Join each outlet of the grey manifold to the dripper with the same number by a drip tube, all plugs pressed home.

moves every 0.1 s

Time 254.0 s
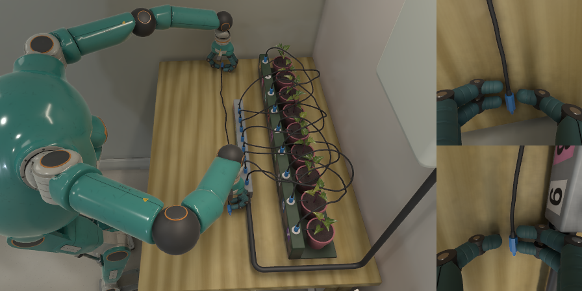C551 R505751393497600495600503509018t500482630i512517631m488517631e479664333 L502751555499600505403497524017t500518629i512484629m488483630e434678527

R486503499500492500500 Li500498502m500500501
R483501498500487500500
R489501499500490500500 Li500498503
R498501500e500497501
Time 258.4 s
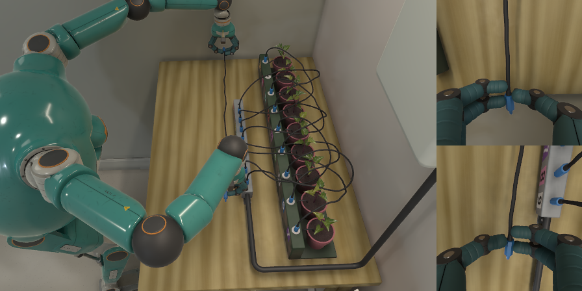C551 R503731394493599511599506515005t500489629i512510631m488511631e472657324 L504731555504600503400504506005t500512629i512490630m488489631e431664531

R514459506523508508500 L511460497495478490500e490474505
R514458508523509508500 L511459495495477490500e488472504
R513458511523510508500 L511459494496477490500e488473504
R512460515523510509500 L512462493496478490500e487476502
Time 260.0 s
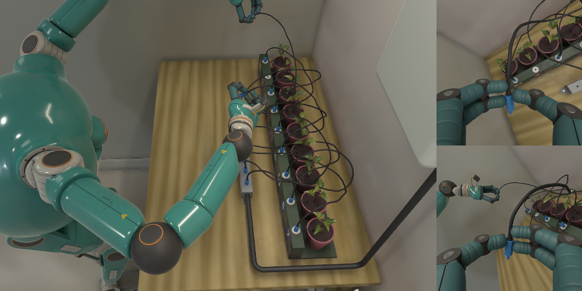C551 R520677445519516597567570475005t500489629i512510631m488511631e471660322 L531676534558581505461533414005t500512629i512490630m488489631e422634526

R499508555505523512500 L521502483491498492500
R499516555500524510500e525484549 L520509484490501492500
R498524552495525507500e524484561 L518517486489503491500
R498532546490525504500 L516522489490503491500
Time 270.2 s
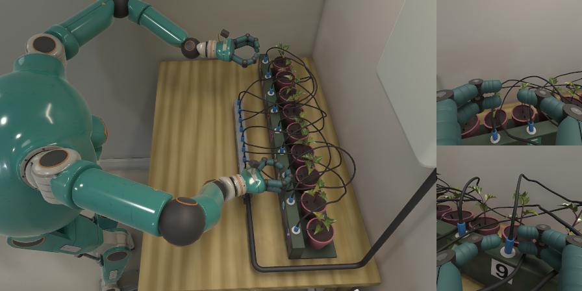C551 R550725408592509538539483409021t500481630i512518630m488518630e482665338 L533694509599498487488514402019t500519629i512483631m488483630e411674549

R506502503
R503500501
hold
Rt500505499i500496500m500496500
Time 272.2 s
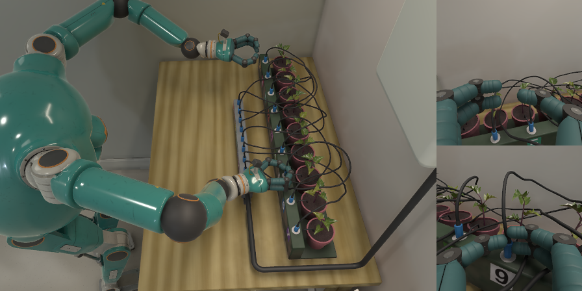C551 R551725409592509538539483409001t500489629i512505630m488509629e482664339 L533694509599498487488514402019t500519629i512483631m488483630e411674549

hold
Rt500516489i500486491m500487493
hold
R501503499
R502506499
R502511499
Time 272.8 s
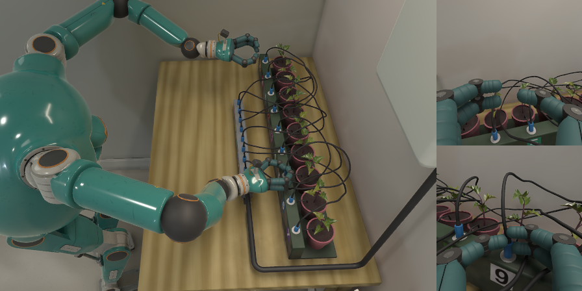C551 R551725409592508538539483409001t500489629i512505630m488509629e482665339 L533694509599498487488514402019t500519629i512483631m488483630e411673549

R502515498
R502518498
R502519498
R502520498
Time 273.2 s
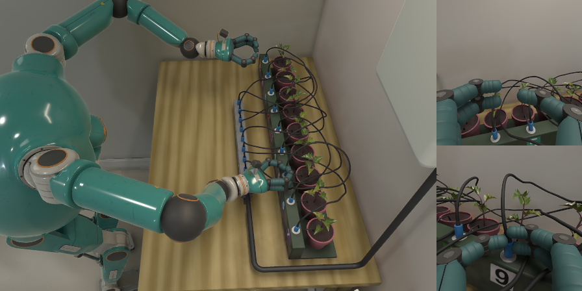C551 R551725409592507538539483409001t500489629i512505630m488510629e483666340 L532694509599498487488514402019t500519629i512483631m488483630e411674549

hold
R501514498
R501506498
R502504498
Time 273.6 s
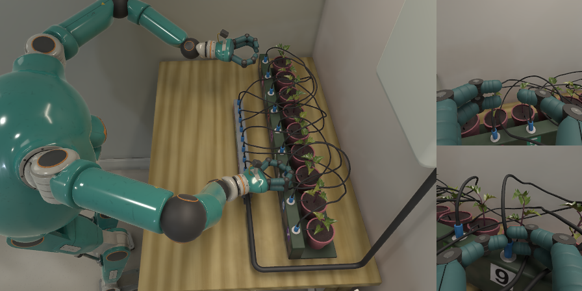C551 R551725409592509538539484409001t500489629i512505630m488510630e482665339 L533694509599498487488514402019t500519629i512483631m488483630e411674549

hold
hold
hold
R502506498
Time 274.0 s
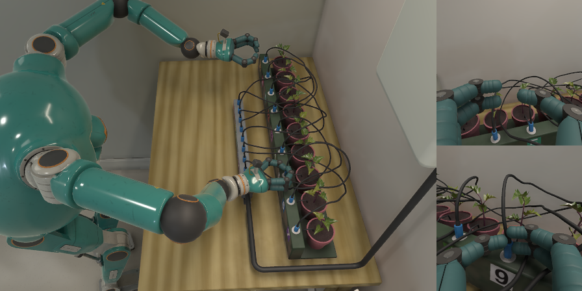C551 R551725409592509538539483409001t500489629i512505630m488509629e482665339 L533694509599498487488514402019t500519629i512483631m488483630e411674549

R502508497
R502512497
R502516497
R502518497
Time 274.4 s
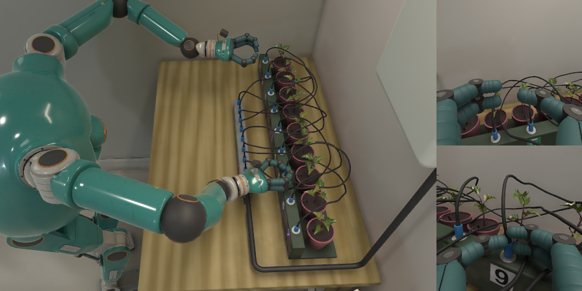C551 R551725409592507538539484409001t500489629i512505630m488510629e483666339 L532694509599498487488514402019t500519629i512483631m488483630e411673549

R502520497
hold
R502518497
R502512497
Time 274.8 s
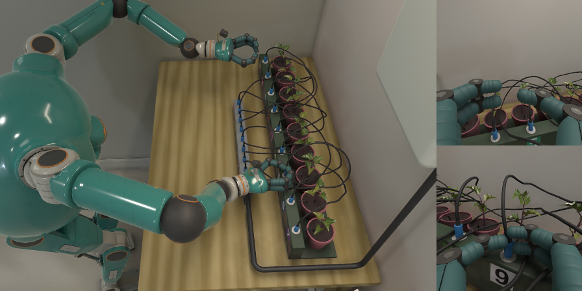C551 R551725409592507538539484409001t500489629i512505630m488510629e483666339 L532694509599498487488514402019t500519629i512483631m488483630e411674549

R502505497
R502504497
hold
hold
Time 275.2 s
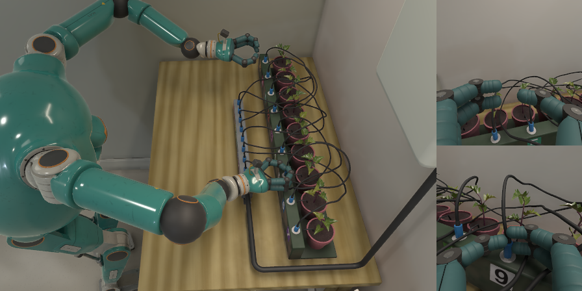C551 R551725409592509538539483409001t500489629i512505630m488509629e482665338 L533694509599498487488514402019t500519629i512483631m488483630e411674549

hold
R503506497
R503508497
R503512496
R503516496499500500500
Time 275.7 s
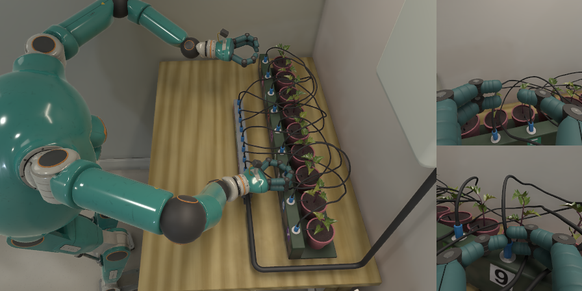C551 R552725409592508538539484409001t500489629i512505630m488509629e482666339 L532694509599498487488514402019t500519629i512483631m488483630e411673549

R503518496
R503520496
hold
R503518496
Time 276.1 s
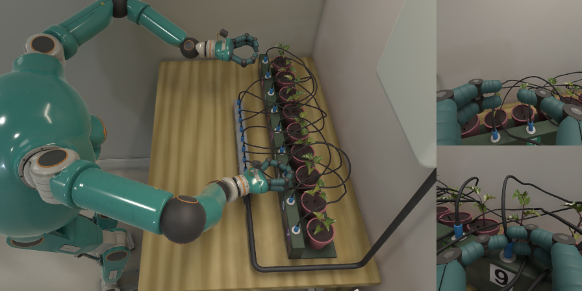C551 R552725409592507538539484409001t500489629i512505630m488510629e483666339 L532694509599497487488514402019t500519629i512483631m488483630e411674549

R503512496
R503505496e500498501
R503504496
hold
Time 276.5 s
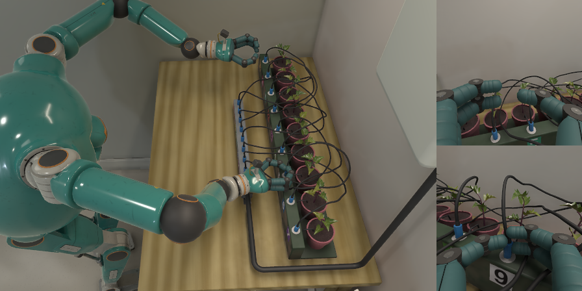C551 R552725409592509538539484410001t500489629i512505630m488509629e482665339 L533694509599498487488514402019t500519629i512483631m488483630e411674549

hold
R503505497
hold
R501504498
R500504500
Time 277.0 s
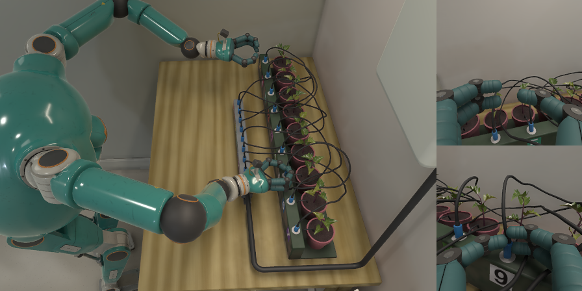C551 R551725409592509538539484409001t500489629i512505630m488509629e482665339 L533694509599498487488514402019t500519629i512483631m488483630e411673549

R500506500
R501509500
R501512499
R501514499
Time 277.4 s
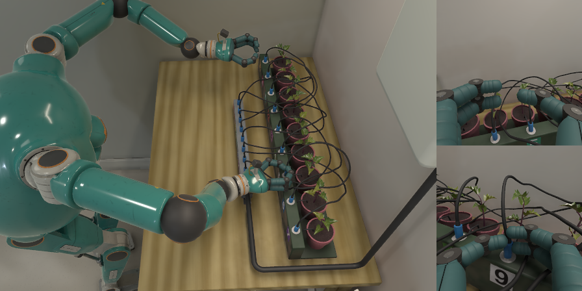C551 R551725409592507538539483409001t500489629i512505630m488509629e482665339 L532694509599498487488514402019t500519629i512483631m488483630e411673549

hold
hold
R500509500
R500504500t500513492i500489494m500489495
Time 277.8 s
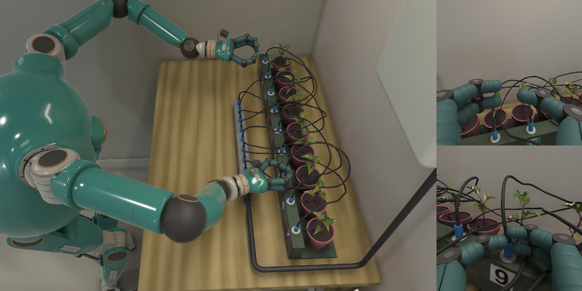C551 R551725409592508538539483409001t500489629i512505630m488509630e482665339 L532694509599498487488514402019t500519629i512483631m488483630e411674549

R500502500t500511493i500490494m500490495
R500500500t500510494i500491495m500492496
Rt500509495i500492496m500493497
R501499500t500508495i500493496
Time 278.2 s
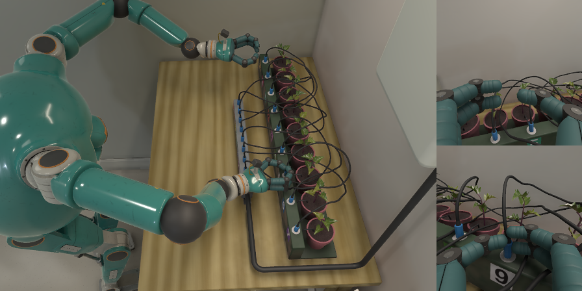C551 R551725409592509538539483410001t500489629i512505631m488509630e482665338 L533694509599498487488514402019t500519629i512483631m488483630e411674549

Rm500494497
Rt500508495i500493496
hold
Rt500507496m500494498
Rm500495498
hold
R501499501
Ri500494497
hold
Ri500494496
hold
Rt500507496
Rt500504497i500498497m500498498
R501500501t500498499i500506499m500504500
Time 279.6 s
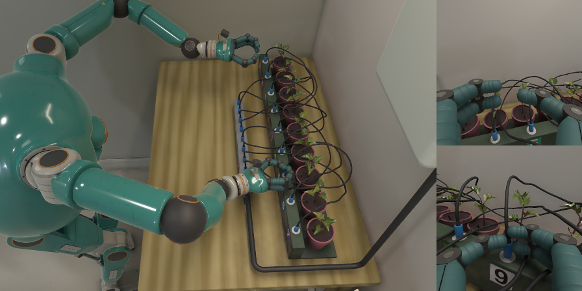C551 R551725409592509538539483409003t500488629i512507631m488510630e482665338 L533694509599498487488514402019t500519629i512483631m488483630e411673549

Rt500494501i500510500m500507501
R499500500t500493501i500510500m500507501
R494500497i500508500m500506501
R489498495t500498500i500504500m500505500
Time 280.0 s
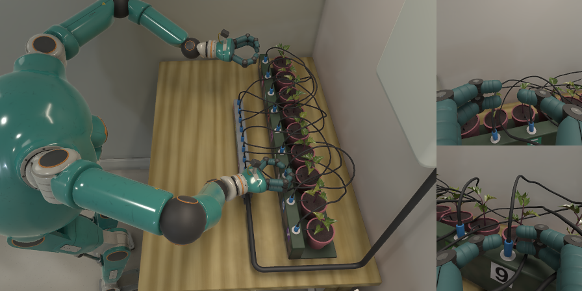C551 R550725408592509538539483410018t500482630i512517630m488517631e482664338 L533694509599498487488514402019t500519629i512483631m488483630e411674549

R486490494i500501500
R485482494m500501500
R482473492m500499500
R477467490m500498500e481479476
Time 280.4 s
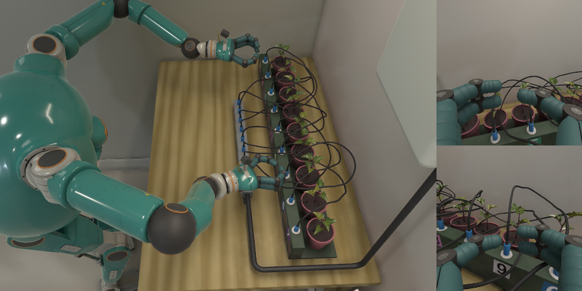C551 R544717406592509538539483410019t500482630i512517630m488519631e477660331 L533694509599498487488514402019t500519629i512483631m488483630e411674549

R472464489
R471466488
R473472488
R477477490
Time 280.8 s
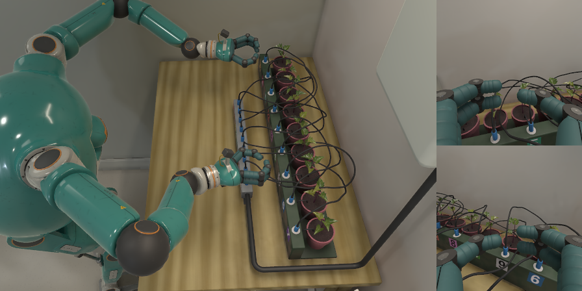C551 R531703401592509538539483410018t500482630i512517630m488517631e467653319 L533694509599498487488514402019t500519629i512483631m488483630e411674549

R482483493
R487488495
R493493497
R498498499
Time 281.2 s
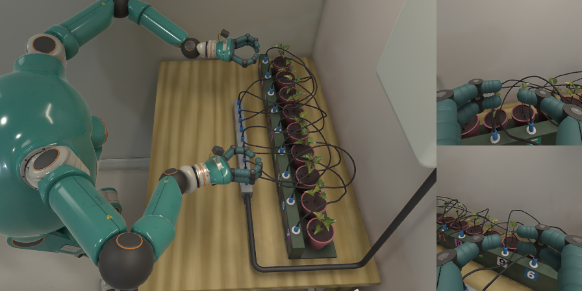C551 R525697398592509538539483410018t500482630i512517630m488517631e460653313 L533694509599498487488514402019t500519629i512483631m488483630e411674549

hold
hold
hold
hold
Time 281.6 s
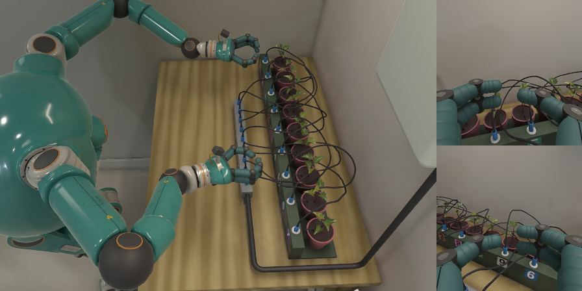C551 R525697398592509538539483410018t500482630i512517630m488517631e460653313 L533694509599498487488514402019t500519629i512483631m488483630e411674549

hold
hold
hold
hold
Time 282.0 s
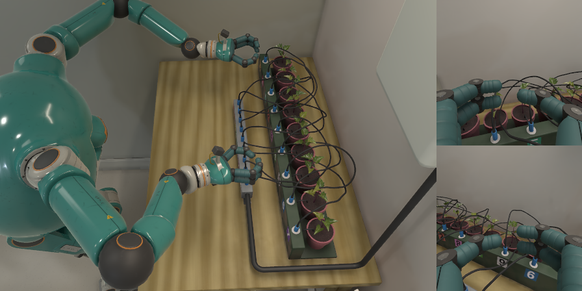C551 R525697398592509538539483410018t500482630i512517630m488517631e460653313 L533694509599498487488514402019t500519629i512483631m488483630e411674549

done
